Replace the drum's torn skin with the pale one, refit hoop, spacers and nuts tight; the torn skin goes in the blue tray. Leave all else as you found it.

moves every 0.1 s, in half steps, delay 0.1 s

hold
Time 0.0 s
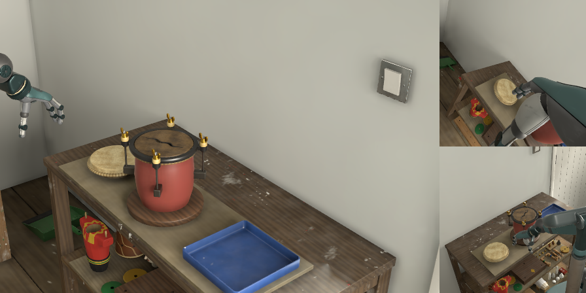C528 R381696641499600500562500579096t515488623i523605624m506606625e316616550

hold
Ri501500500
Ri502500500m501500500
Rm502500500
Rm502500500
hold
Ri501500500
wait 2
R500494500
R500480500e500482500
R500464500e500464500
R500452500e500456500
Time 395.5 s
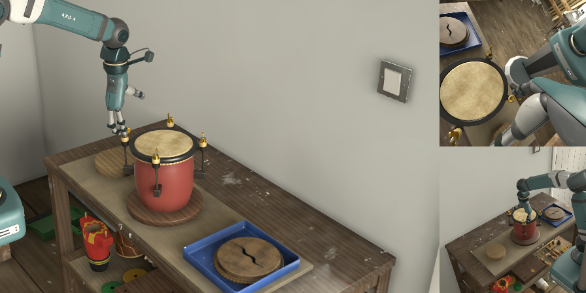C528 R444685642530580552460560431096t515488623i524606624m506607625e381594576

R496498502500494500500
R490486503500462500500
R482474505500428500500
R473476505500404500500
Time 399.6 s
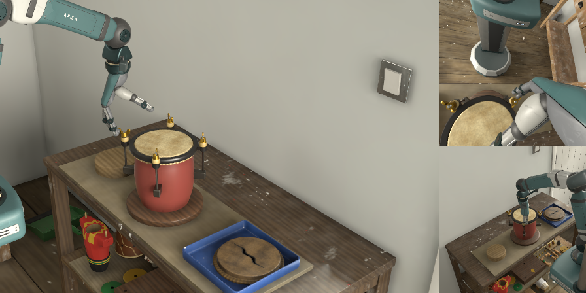C528 R446686633559580491421560511096t515488623i524606624m508606625e382595577

R483500493502612499500
R483500497502612499500m497500500
R482500500500612500500
R482500505500612500500
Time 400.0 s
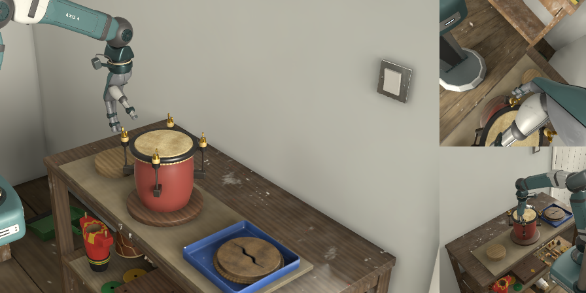C528 R441685629534580450455560566096t515488623i524606624m507607625e383595577

R484500508500612500500
R485500510500612500500
R488502513502612499500
R491502513502612499500m498499500
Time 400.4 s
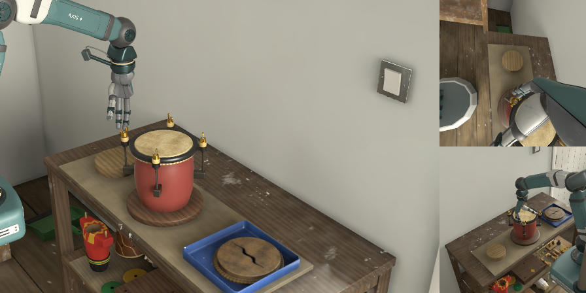C528 R435685631485580441519561577096t515488623i524606624m507607625e384595578

R494500514500612500500
R497500517500612500500
R500500518500612500500
R504500516500612500500
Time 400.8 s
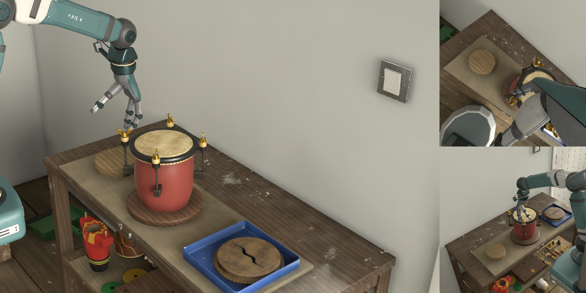C528 R432686636447580471570560538096t515488623i524606624m506607625e384595577

R507500514500612500500m498499501
R508500512500612500500
R512500510500612500500
R513500509500610500500
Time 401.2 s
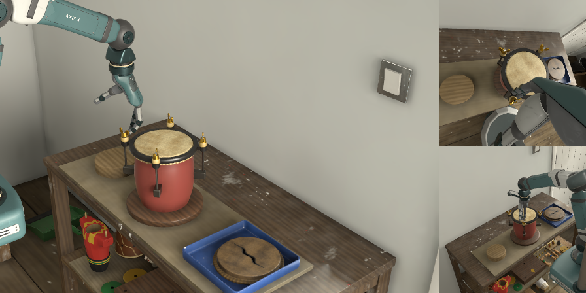C528 R434686641443580520575560473096t515488623i524606624m506607625e382594575

R514500506500612500500
R514500502500612500500m498498500
R513502500500612500500
R514502497498612501500
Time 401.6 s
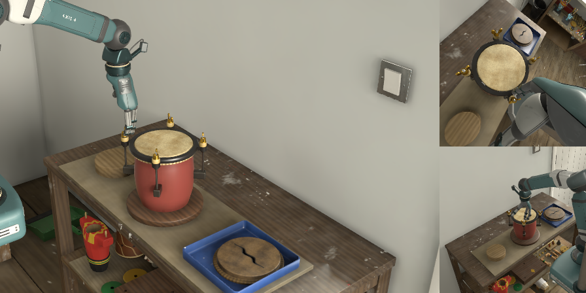C528 R439686644477580556531560427096t515488623i524606624m506606626e381594574

R513500495498612501500
R512500494500604500500m498500500
R507500496500564500500
R502500499500524500500
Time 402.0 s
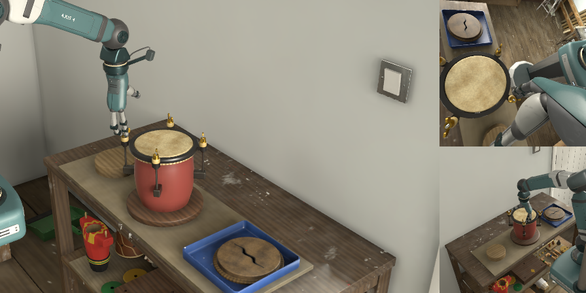C528 R444686642525580555468560427096t515488623i524606624m506606625e381594575

hold
Rm499500500
R496498502500492500500
R488486504500462500500
